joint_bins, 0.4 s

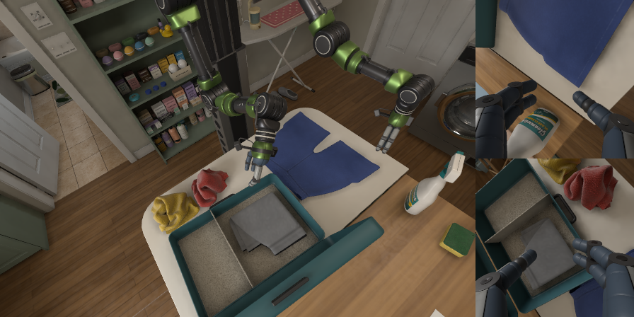R joints -2 8 111 -42 -85 -159, 531 -329 247, -9 -38 -92, -81 56 -16, 50, tips 0 -34 145, 12 33 147, -12 33 147. L joints 1 42 46 -9 -89 -75, 719 175 137, 15 -50 -85, -22 82 -52, 50, tips 0 34 145, 12 -33 147, -12 -33 147. Torso joints 792. Base. Camera 872 -537 895, -53 27 -81, 60 79 -13

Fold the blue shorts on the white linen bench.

123 130 118 142 138 130 102 128 128 128 128 128 128 128 128 128 124 122 139 125 144 83 103 128 128 128 128 128 128 128 128 128 128 128 128 128
